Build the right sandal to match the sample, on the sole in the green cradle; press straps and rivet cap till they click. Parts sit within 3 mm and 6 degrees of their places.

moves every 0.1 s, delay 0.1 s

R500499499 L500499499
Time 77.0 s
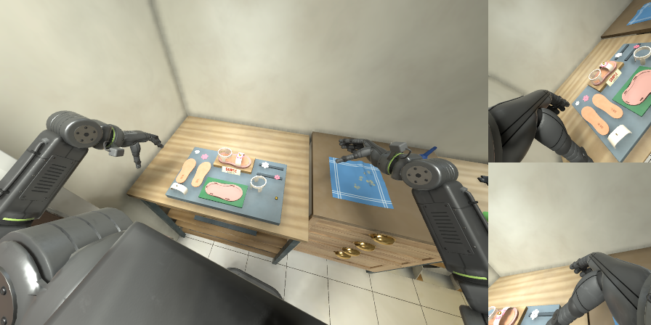C551 R576598342425554537547505588081t513490603i518589604m503590605r489590602l476588586e606600234 L419604342500600500459500409081t513510603i518411604m503410605r489410602l476412586e382585257

B501495496
B502483487
B503467475
R507501496 B504454464
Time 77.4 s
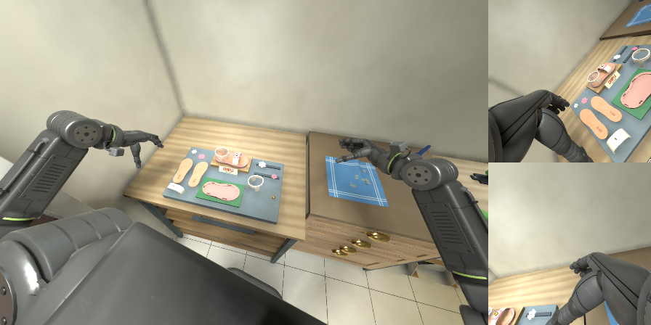C551 R577598341425555537547505588081t513490603i518589604m503590605r489590602l476588586e609600233 L420604342501600500459500409081t513510603i518411604m503410605r489410602l476412586e385585256

B504446458
B504444457
B504449461
B504461469
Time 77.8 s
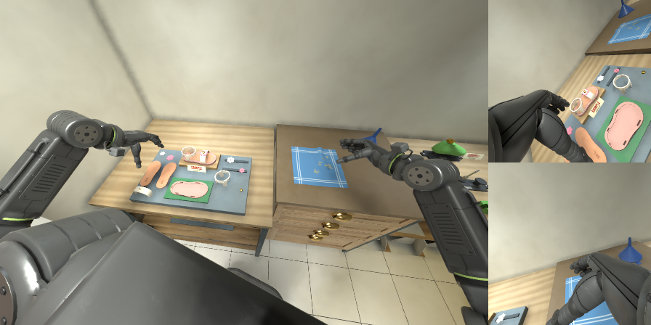C551 R575599342424554537546505588081t513490603i518589604m503590605r489590602l476588586e604600234 L418603342500600500459500409081t513510603i518411604m503410605r489410602l476412586e380585258

B503477481
hold
hold
hold
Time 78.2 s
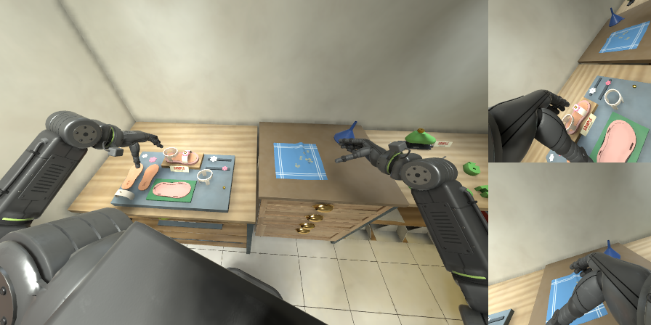C551 R575598342425554537546505588081t513490603i518589604m503590605r489590602l476588586e605600234 L418604343500600500459500409081t513510603i518411604m503410605r489410602l476412586e381585257

hold
hold
hold
hold
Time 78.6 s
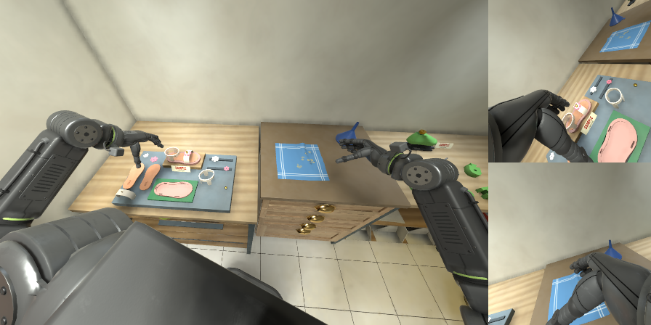C551 R576598342425554537547505588081t513490603i518589604m503590605r489590602l476588586e606600234 L419603343500600500459500409081t513510603i518411604m503410605r489410602l476412586e381585257

L499500499
hold
hold
hold
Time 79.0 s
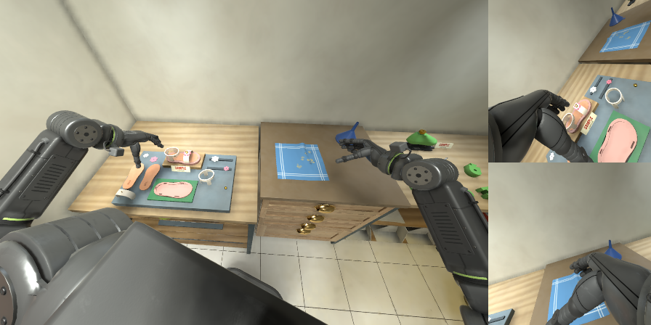C551 R576598342425555537547505588081t513490603i518589604m503590605r489590602l476588586e606600234 L419604342500600500459500409081t513510603i518411604m503410605r489410602l476412586e382585257

hold
hold
Li499500500m500510501r500506501l500501500
Li497500500m500537490r500528499l501515506
Li496500500m501550470r501552479l504541500
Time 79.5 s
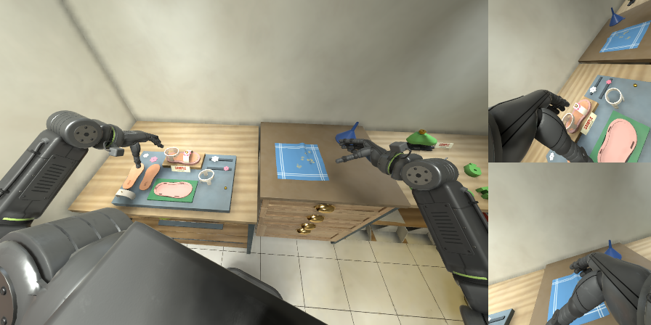C551 R576598342425555537546505588081t513490603i518589604m503590605r489590602l476588586e606600234 L419604342500600500459500409081t513510603i517411604m503416606r489413603l477413586e382585257

Li496500500m502538461r502548457l506553479
Lm502518470r500528459l504538462
Ll501515465
Lm500502494r500500491l500500483
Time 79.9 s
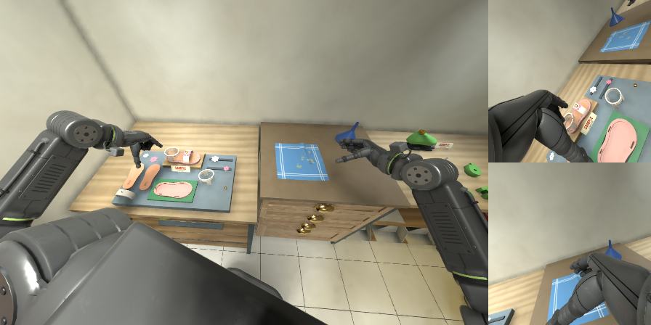C551 R576598342425555537546505588081t513490603i518589604m503590605r489590602l476588586e606600234 L419604342500600500459500409061t513510603i513412604m505463568r491467562l482468562e382585257

Lm500500496r500500496l501500497
L499499500501499500500r500499497l501500498
L492496505503495500500r501500498
L478492514508487498500e507514499
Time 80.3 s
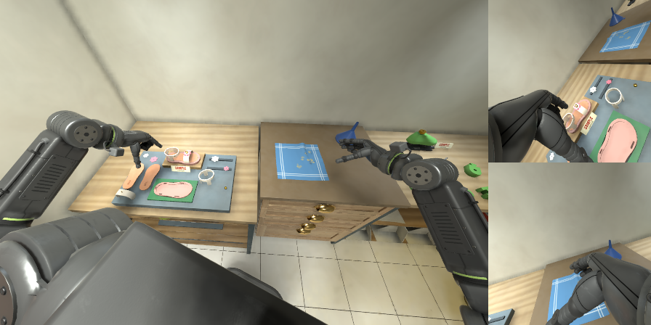C551 R576598342425555537546505588081t513490603i518589604m503590605r489590602l476588586e606600234 L419604343500600500460500409060t513511603i513412604m505463563r491466557l482467552e382586257

L459487523514476496500l500500499e514526498
L438484529519464494500l500500499e522539498
L419485529523453491500e531548502
L405493523524445488500e543557508
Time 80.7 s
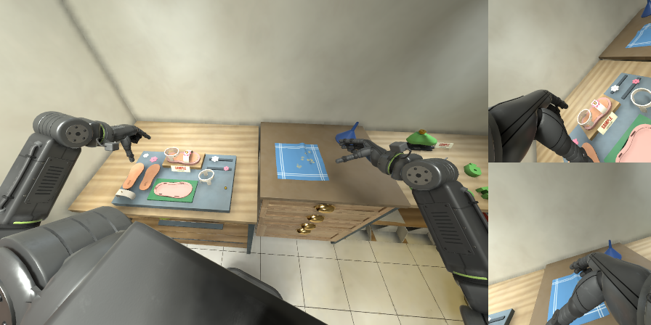C551 R576598342425555537547505588081t513490603i518589604m503590605r489590602l476588586e606600234 L404599351503599517489517402060t513511603i513412604m505463563r492467556l482467550e388597257

L399508513524440484500e555561517
L405529502521438480500e566561527
L421551495516439477500e575555536
L446570493510443476500e581545544
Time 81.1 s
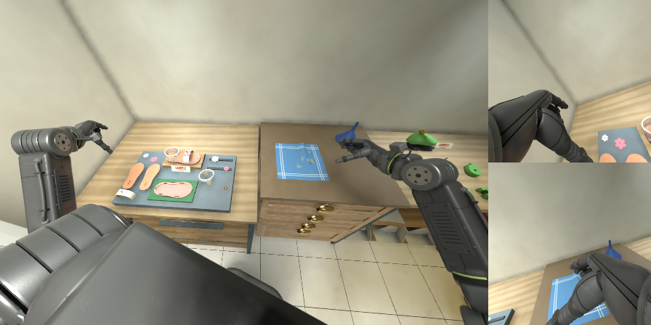C551 R576598342425555537547505588081t513490603i518589604m503590605r489590602l476588586e606600234 L371603357502590544557535426060t513511603i513412604m505463563r492467556l482467550e408616264

L474580496505450476500e583533548
L501580501501459478500e581521548
L520572507498469480500e573510544
L529558511497477484500e561502538
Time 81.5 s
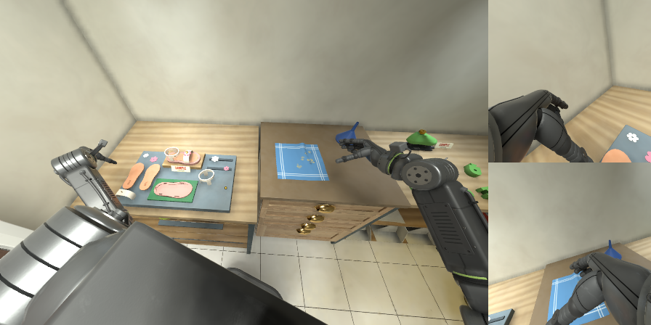C551 R576598342425555537547505588081t513490603i518589604m503590605r489590602l476588586e606600234 L362629356501587550594516471060t513511603i513412604m505463563r492467556l482467550e434625280

L529542511497485489500e546497529
L521524508497491494500
L511510503
L504503500
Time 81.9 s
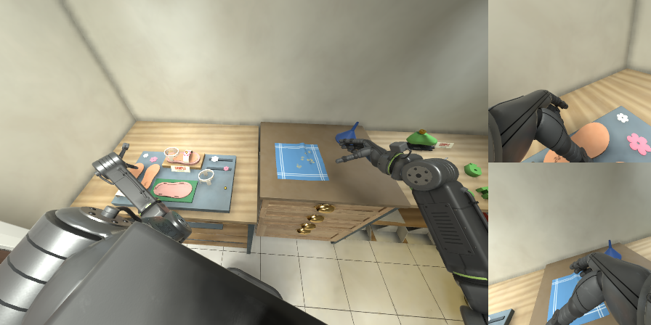C551 R576598341425555537547505588081t513490603i518589604m503590605r489590602l476588586e606600233 L370643360504588547599503488060t513511603i513412604m505463563r492467556l482467550e446625287

hold
hold
hold
hold
hold
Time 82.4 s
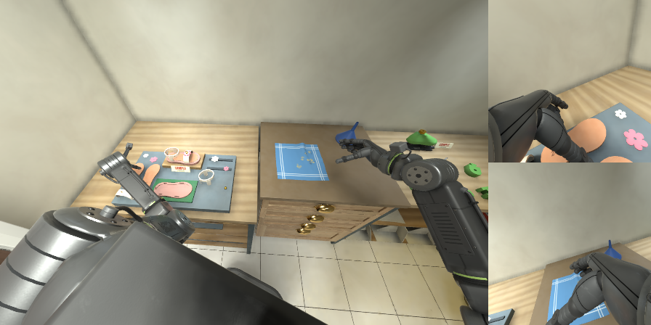C551 R576598341425555537546505588081t513490603i518589604m503590605r489590602l476588586e606600234 L371643360504588547599502488060t513511603i513412604m505463563r492467556l482467550e446625287

hold
L500499498
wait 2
L500499499
hold
L500500499t500497501i500503501
L499505498t500491501i500509501
L498512497501500499500t500489501i500510501
L497521496t500494500i500503500
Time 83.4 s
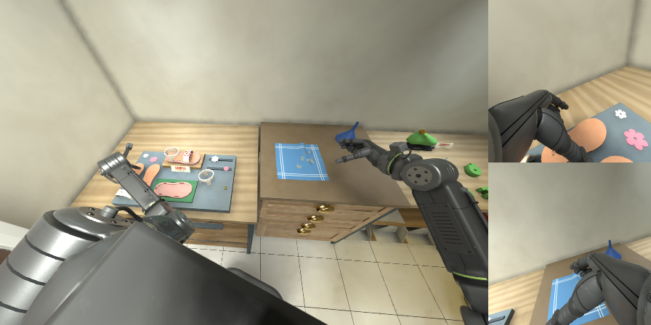C551 R576598341425555537546505588081t513490603i518589604m503590605r489590602l476588586e606600234 L371644360504588547599502488051t513505605i513419606m505463563r492467556l482467550e446625286

L497527496t500496500
L497530496500499500500t500497500i500500499
L498527496t500494500i500503500m500500499
L498521497t500483500i500515501m500500497r500499498l500500498
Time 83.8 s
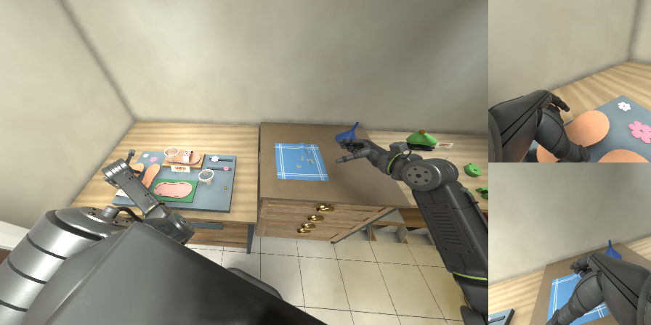C551 R576598341425555537546505588081t513490603i518589604m503590605r489590602l476588586e606600234 L370653359504588547599501489044t513499605i513421606m505463563r492467556l482467550e446626284

L499514498t500498500i500502500m500501500r500499500l501500500
L500509499t500504500i500498499m500500501
L500505499t500509500r500500501l500500501
hold
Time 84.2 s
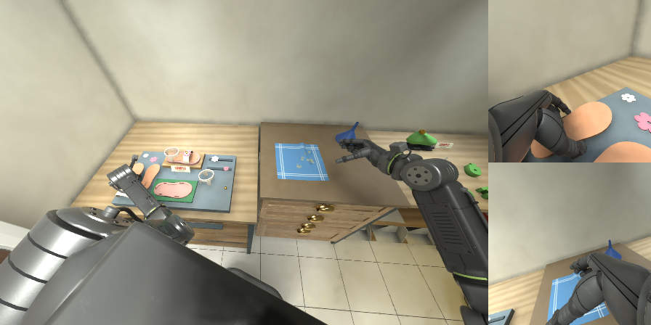C551 R576598341425555537546505588081t513490603i518589604m503590605r489590602l476588586e606600234 L369658358504588547599502489037t513493605i513425606m505463562r492466555l483467550e446626284

Lt499506499
Lt498507499
Lt497507499
Lt497508499
Lt498499500i500505500
L501500499t498496500i500506500
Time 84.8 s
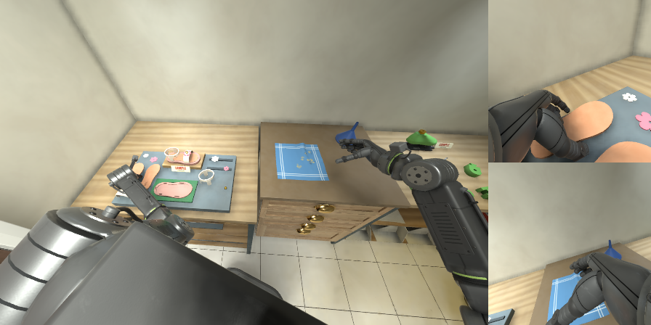C551 R576598342425555537546505588081t513490603i518589604m503590605r489590602l476588586e606600234 L369658359504588547599501489039t514495604i513423605m505463563r492466555l482467550e446626284

Li500506500
L500499500i500506500
Lt499497500i500506500
Lt499496500i500505500
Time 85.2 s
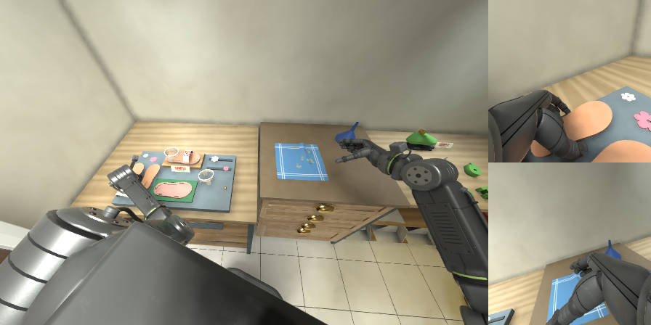C551 R576598342425554537546505588081t513490603i518589604m503590605r489590602l476588586e606600234 L369658358504588547599501489033t513493604i513431605m505463563r492466555l482467550e446626284

Li500505500
Lt499499500i500501500
Lt500494500i501505500m500500499r500500499l500500499
Lt500489499i501510499m500500497r500500497l501500498
hold
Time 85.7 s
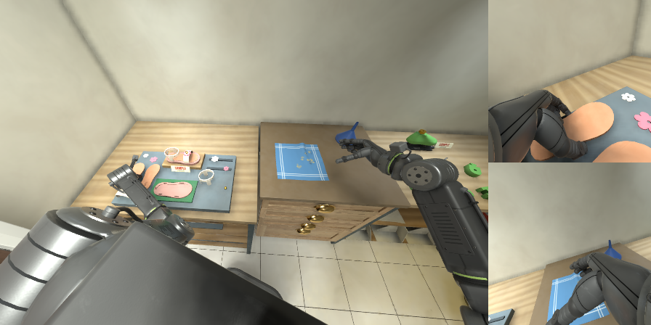C551 R576598341425555537546505588081t513490603i518589604m503590605r489590602l476588586e606600234 L369658359504588547599501489031t513492605i513434605m505463562r492466555l482467550e446626284

Lt500487499i501511499m500500497l501500498
L500499499m500500497r500500498l501500498
L500497499r500500498
L500492499501502500500m500500497r500500498l500500498
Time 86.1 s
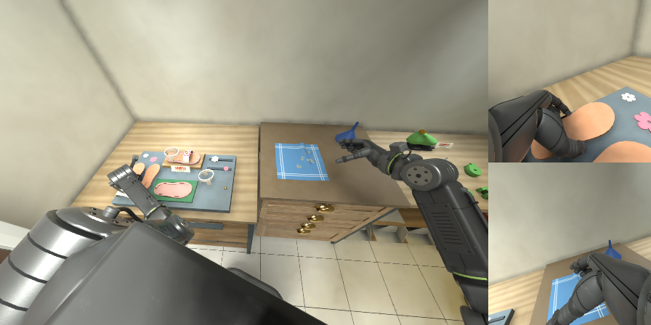C551 R576598341425555537546505588081t513490603i518589604m503590605r489590602l476588586e606600234 L369658358504588547599502489029t513491605i513435606m505463558r492466552l483467547e446626284

L499483499500507500500
L500476498500513501500m500500498r500500498l500500498
L504475497500519501500m500500498r500500498
L510479495500523501500
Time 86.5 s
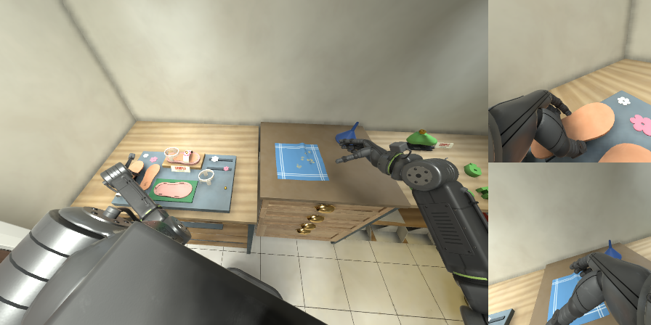C551 R576598341425555537546505588081t513490603i518589604m503590605r489590602l476588586e606600234 L370652358509588546597502477029t513491605i513435606m505463555r492466550l482467545e443627281

L519485492500524501500t501489499m500500498r500499498l500499499
L527491490500524501500
L533497488500524501500
L535500487500524501500
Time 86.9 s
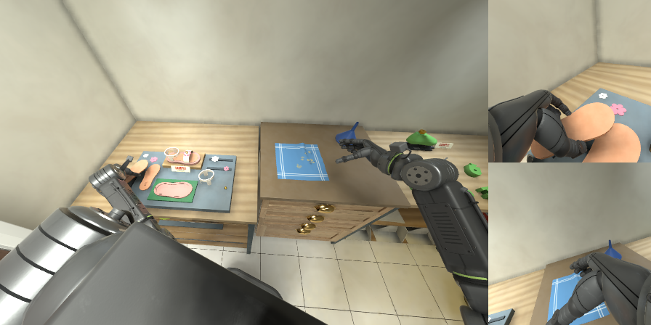C551 R576598342425555537546505588081t513490603i518589604m503590605r489590602l476588586e606600234 L378648355519589542587504451029t513491605i513435606m505463553r492465548l482466544e439628272

L535501486500525501500e491503465
L535501486500525500500m500499499r499499499l500499499e481500460
L534501487500525500500e470495456
L533501487499524500500e463489456
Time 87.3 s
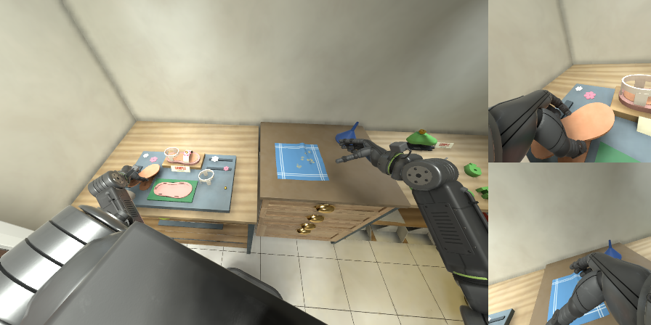C551 R576598342425554537546505588081t513490603i518589604m503590605r489590602l476588586e606600234 L390648351529589535570505429030t513491605i513435606m505462553r491465547l482465543e434628259

L531502488499524500500e458484460
L530502488499524500500e457481466
L529502489499524500500e464483475
L530502489499525500500e474486484
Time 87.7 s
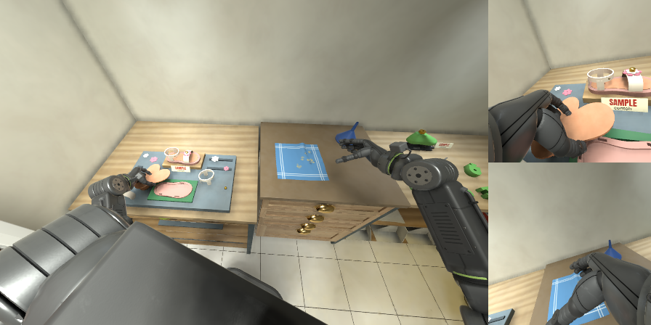C551 R576598342425554537546505588081t513490603i518589604m503590605r489590602l476588586e606600234 L401649347536590524547505412030t513491605i513435606m505462552r491465547l482465543e421623247

L531502489498525500500
L532502489498524501500
L533502488498524501500t502489499i500511498r500499500
L532503489499524501500
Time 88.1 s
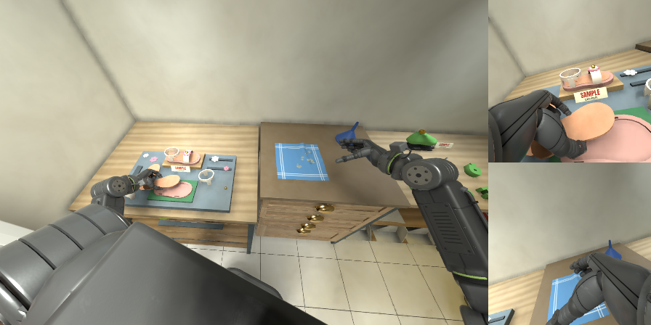C551 R576598342425555537546505588081t513490603i518589604m503590605r489590602l476588586e606600234 L412650343539591511521503402030t513491605i513435606m505462552r491464547l482465543e415620244

L525505490499524500500
L517507494499523500500
L508509497499517500500
L503510499499511500500
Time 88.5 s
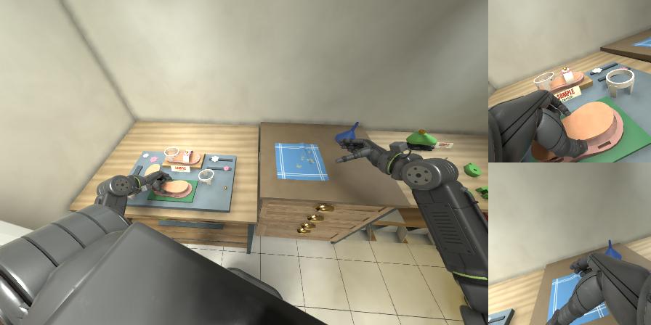C551 R576598342425555537546505588081t513490603i518589604m503590605r489590602l476588586e606600234 L419652341540592499494502400030t514491605i512435605m505462552r491464547l482465543e411617245

L501508499
L501505499500502500500t499488499
hold
hold
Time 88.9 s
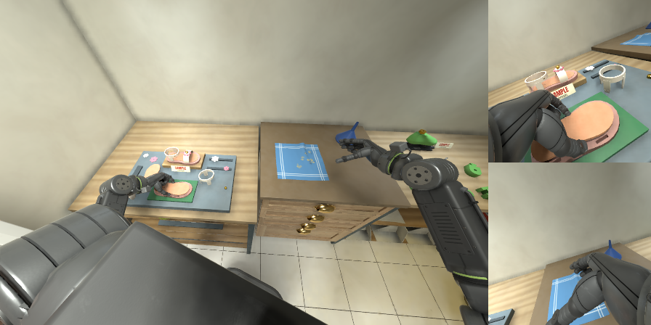C551 R576598342425555537546505588081t513490603i518589604m503590605r489590602l476588586e606600234 L419654341540592497490501401030t514491605i512435605m505462552r491464547l482465543e410617246

hold
L500501500499500502500
L500501500499501504500
L501502501499501505500
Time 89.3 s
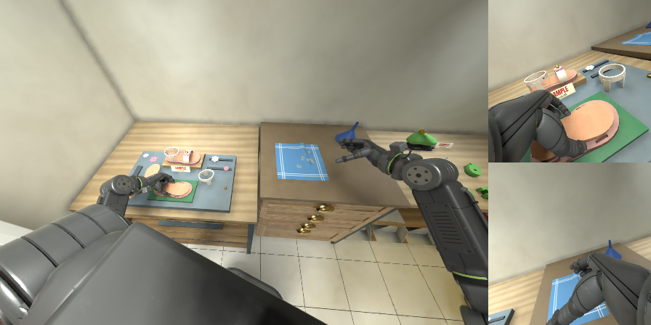C551 R576598342425555537547505588081t513490603i518589604m503590605r489590602l476588586e606600234 L419655341538592496490500401030t513491605i512435605m505462552r491464547l482465543e410617246

L501502501499501504500
L501502500
hold
L500502499
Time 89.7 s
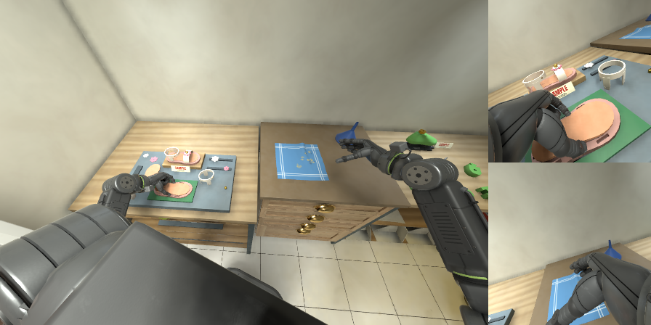C551 R576598342425554537546505588081t513490603i518589604m503590605r489590602l476588586e606600234 L419655341535594496489500401030t513491605i512435605m505462552r491464547l482465543e409617247

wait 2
L500502500501501501500
hold
L499502500502501501500
L499502500501501500500
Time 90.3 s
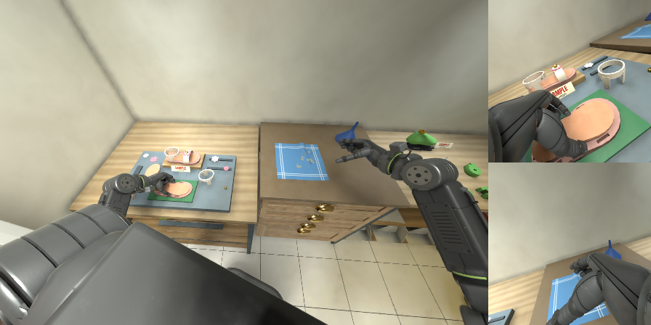C551 R576598342425554537547505588081t513490603i518589604m503590605r489590602l476588586e606600234 L419655342534594496488500401030t514491605i512435605m505462552r491464547l482465543e409617247

Lt498488499i502510499
hold
hold
L499500499500500500500
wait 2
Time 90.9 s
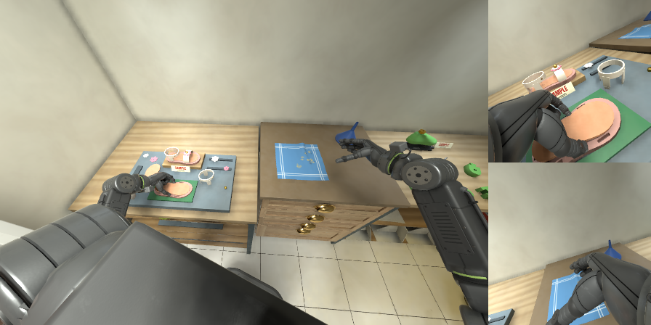C551 R576598342425554537546505588081t513490603i518589604m503590605r489590602l476588586e606600234 L419655342534594496487500401030t514491605i513435605m505462552r491464547l482465543e409617247

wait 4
Lt496488499
Lt497492499i501508499
Lt499498500i500502500
Lt500501500i500499500
Lt500502500i500499500
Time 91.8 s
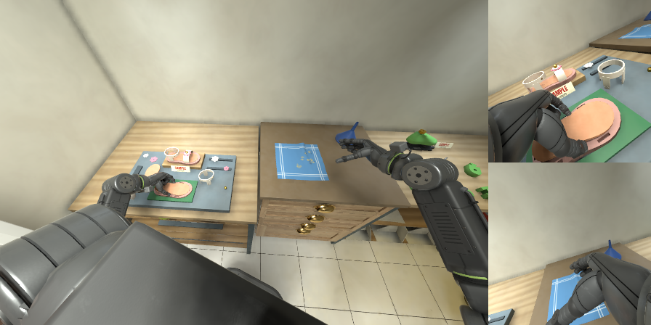C551 R576598342425554537546505588081t513490603i518589604m503590605r489590602l476588586e606600234 L419655341534594496487500401031t514492605i513434605m505462552r491464547l482465543e409617247

L500500499t500502500i500498500
Lt500503500i500498500
Lt500506500i500491500m500501502r500500501l500500501
Lt499504500i500490500m500501505r500502503
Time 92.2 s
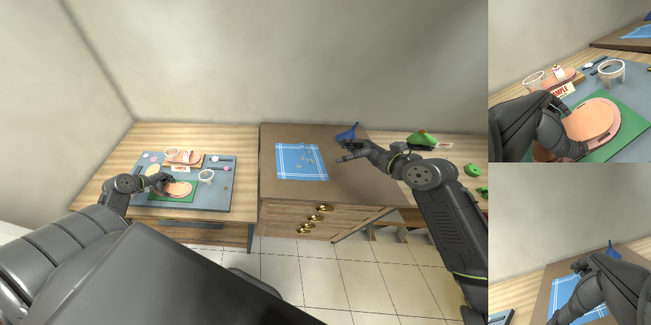C551 R576598342425555537546505588081t513490603i518589604m503590605r489590602l476588586e606600234 L419655341534594496487501401034t514494605i513433605m505462553r491464547l482465543e409617247

Lt499501500i500489500m500502506r500502506l500502504
Li500497500m500501506r500501503l500501503
Li500501500m500500505r500500502l501501505
Lt499499500r500500502
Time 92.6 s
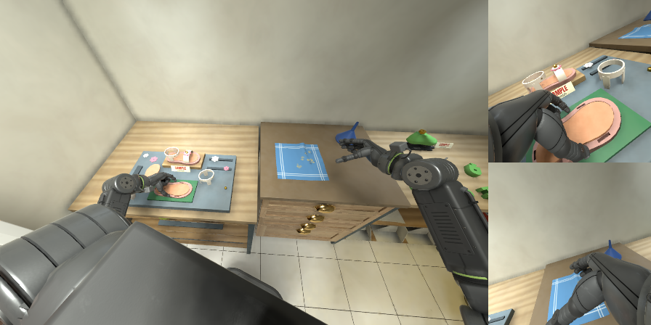C551 R576598342425555537546505588081t513490603i518589604m503590605r489590602l476588586e606600234 L419655341534594496487500401041t513497605i513423605m505464559r492466552l482466546e409617247

Ll501501502
Lm500500501l500500501
Lr500500502l500500501
Ll500500501
L500499499t500498500i499503500
L500497499t500492500i499508500
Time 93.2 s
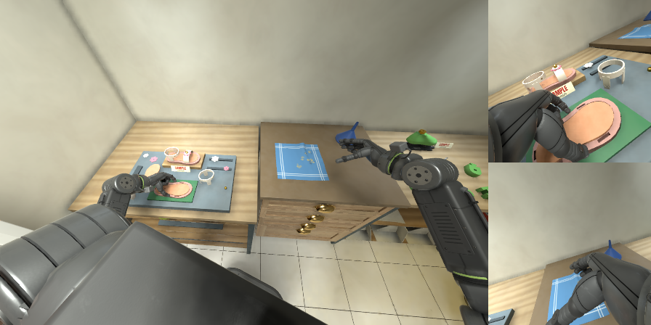C551 R576598342425555537546505588081t513490603i518589604m503590605r489590602l476588586e606600234 L419655341534594496487501401039t512496605i513425605m505464562r492466555l482467550e409617247

L500496499t500489500i500511500
Lt500490500i500511500
Lt500491500i500505500
Lt500499500i500505500
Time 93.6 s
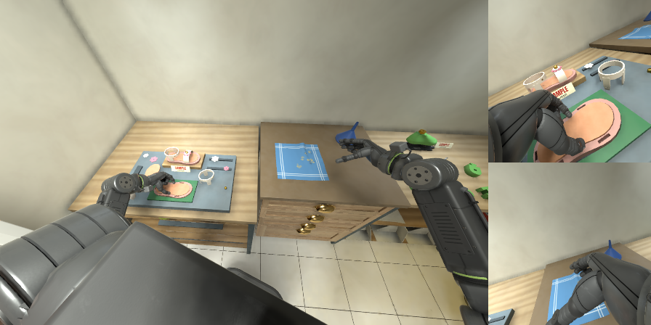C551 R576598342425555537546505588081t513490603i518589604m503590605r489590602l476588586e606600234 L419654341534594496487501401022t512485605i512437606m505464562r492466555l482467550e409617247

Lt500498500
Li500504500
Lt501493499i501508499m500500499r500500499l500500499
Lt500499500i500502500m500500501r500501500l501500500
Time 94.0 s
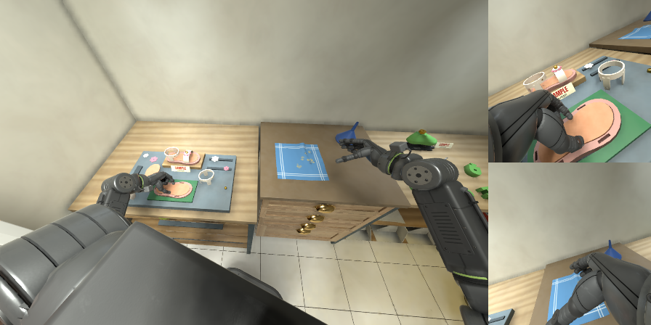C551 R576598342425555537546505588081t513490603i518589604m503590605r489590602l476588586e606600234 L419654341534594496487501401017t513482605i513442605m505464562r492466555l482467550e409617247

Lt500499500i500499500m500500501
Lm500500501r500500501
hold
L500500499
L500501499
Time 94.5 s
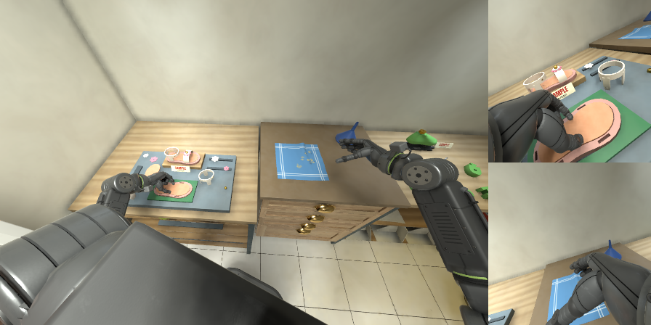C551 R576598342425555537546505588081t513490603i518589604m503590605r489590602l476588586e606600234 L419654341534594496487501401016t513481605i513441605m505464563r492466556l483467550e409617247

hold
L500501500
L500501500
L501501501501501500500
L502501501
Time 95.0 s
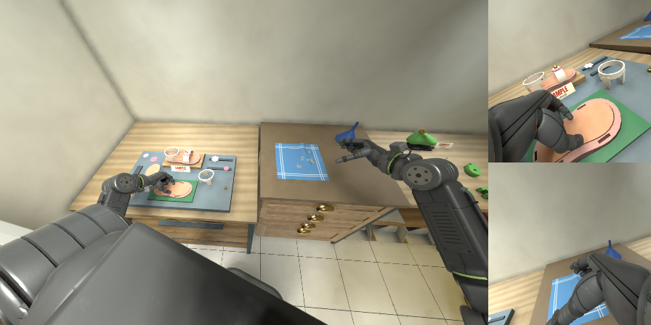C551 R576598342425555537547505588081t513490603i518589604m503590605r489590602l476588586e606600234 L419655342534594496487501401017t513482605i513441605m505464563r492466556l483467550e409617247

L502501501
L502501501500501500500t500498500
L502501501
hold
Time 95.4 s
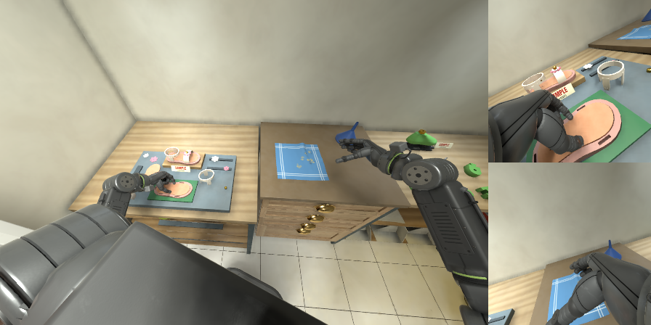C551 R576598342425554537547505588081t513490603i518589604m503590605r489590602l476588586e606600234 L420654342533594496485501401019t512484605i513441605m505464563r492466556l483467550e409617248

Lt501496499
Lt501495499
Lt501494499
L500501500
L500499499500500500500t501499500i500496500
L500497500t501507500i500490500
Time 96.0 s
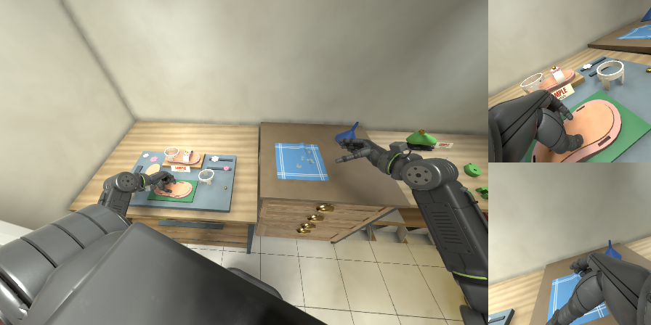C551 R576598342425555537546505588081t513490603i518589604m503590605r489590602l476588586e606600234 L420655342533594496485500401016t513481604i513440605m505464563r492466556l483467550e409617248

L500495500t500515500i500485500
L500492499501500499500
L500492499
L500494499
